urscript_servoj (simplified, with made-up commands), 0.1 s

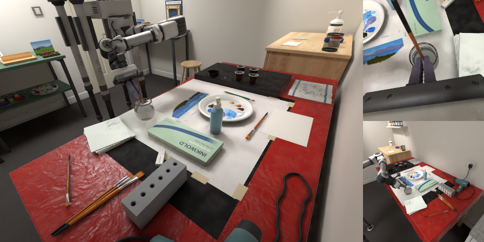R joints -20 98 93 128 127 95 72, 666 -262 108, 69 -1 -73, 0 -100 1, 5. Torso joints 526. Base. Camera 1240 -641 417, -55 61 -56, 76 64 -4
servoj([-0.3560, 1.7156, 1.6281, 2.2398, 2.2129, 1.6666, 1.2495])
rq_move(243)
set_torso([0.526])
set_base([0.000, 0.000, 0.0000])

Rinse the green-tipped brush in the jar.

servoj([-0.3392, 1.7170, 1.6331, 2.1818, 2.2144, 1.6384, 1.2804])
rq_move(255)
set_base([0.000, 0.000, 0.0001])
